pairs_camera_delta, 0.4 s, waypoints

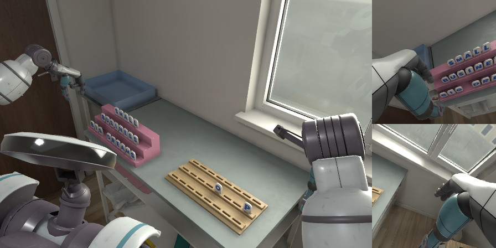R 323 169 660, -1 84 54, 81 -31 50, 119, tips 21 -14 152, 30 130 154, 6 130 155. L -546 -147 1382, -1 85 53, -58 43 -69, 38, tips 21 -18 153, 22 -98 155, 8 -55 92. Camera 1738, 1 -85 -53

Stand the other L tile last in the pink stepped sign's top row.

done
